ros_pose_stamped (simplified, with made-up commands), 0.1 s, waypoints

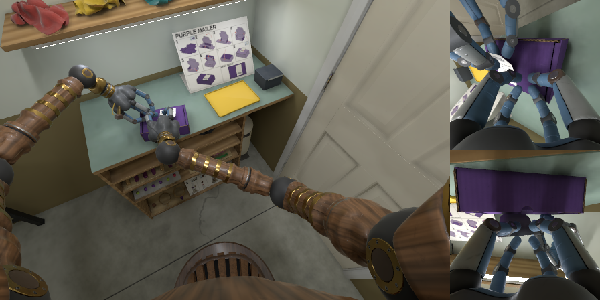R 733 195 974, 90 21 -37, 9 75 65, 32, tips 0 -26 179, 26 0 179, 0 25 179, -26 0 179. L 790 260 950, 6 -57 -82, -76 51 -41, 24, tips 0 21 178, 22 0 179, 0 -22 179, -21 1 178. Base. Head -7 57. Camera 105 -7 1645, 53 -7 -84, -13 -99 0
right_pose: {position: {x: 0.7334, y: 0.1948, z: 0.9738}, orientation: {x: 0.224, y: 0.796, z: 0.273, w: 0.491}}
right_gripper: {position: 0.0318}
right_thumb: {thumb_x: 0.0000, thumb_y: -0.0259, thumb_z: 0.1794}
right_index: {index_x: 0.0259, index_y: -0.0003, index_z: 0.1790}
right_middle: {middle_x: 0.0001, middle_y: 0.0255, middle_z: 0.1790}
right_ring: {ring_x: -0.0256, ring_y: -0.0001, ring_z: 0.1788}
left_pose: {position: {x: 0.7904, y: 0.2604, z: 0.9495}, orientation: {x: 0.407, y: -0.862, z: 0.285, w: 0.100}}
left_gripper: {position: 0.0239}
left_thumb: {thumb_x: 0.0000, thumb_y: 0.0214, thumb_z: 0.1781}
left_index: {index_x: 0.0216, index_y: 0.0000, index_z: 0.1786}
left_middle: {middle_x: 0.0003, middle_y: -0.0221, middle_z: 0.1786}
left_ring: {ring_x: -0.0215, ring_y: 0.0013, ring_z: 0.1781}
base: {forward: 0.0000, left: 0.0000, turn_left: 0.000}
head: {pan: -0.128, tilt: 0.998}

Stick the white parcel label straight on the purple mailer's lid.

right_pose: {position: {x: 0.7334, y: 0.1948, z: 0.9618}, orientation: {x: 0.209, y: 0.800, z: 0.283, w: 0.485}}
right_gripper: {position: 0.0321}
right_thumb: {thumb_x: 0.0000, thumb_y: -0.0259, thumb_z: 0.1784}
right_index: {index_x: 0.0267, index_y: 0.0003, index_z: 0.1789}
right_middle: {middle_x: 0.0001, middle_y: 0.0256, middle_z: 0.1789}
right_ring: {ring_x: -0.0257, ring_y: -0.0001, ring_z: 0.1787}
left_pose: {position: {x: 0.7887, y: 0.2607, z: 0.9419}, orientation: {x: 0.407, y: -0.863, z: 0.282, w: 0.100}}
left_gripper: {position: 0.0388}
left_thumb: {thumb_x: 0.0000, thumb_y: 0.0367, thumb_z: 0.1843}
left_index: {index_x: 0.0215, index_y: 0.0008, index_z: 0.1785}
left_middle: {middle_x: 0.0003, middle_y: -0.0222, middle_z: 0.1786}
left_ring: {ring_x: -0.0315, ring_y: 0.0002, ring_z: 0.1834}
base: {forward: -0.0001, left: 0.0000, turn_left: 0.000}
head: {pan: -0.114, tilt: 0.998}
